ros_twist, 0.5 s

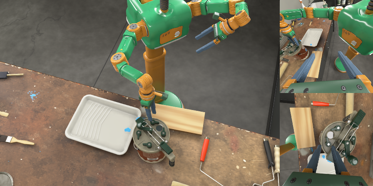R 478 -288 257, 24 0 -97, 63 -76 16, 34. L 316 46 421, -31 -68 -67, -87 48 -9, 80. Camera 1051 -521 1492, -49 16 -85, 42 90 -7

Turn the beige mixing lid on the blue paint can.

right_twist: {linear: {x: -0.039, y: -0.062, z: 0.017}, angular: {x: 0.44, y: -0.28, z: -0.49}}
right_gripper: {position: 0.047}
left_twist: {linear: {x: 0.000, y: 0.000, z: 0.000}, angular: {x: 0.00, y: 0.00, z: 0.00}}
left_gripper: {position: 0.080}
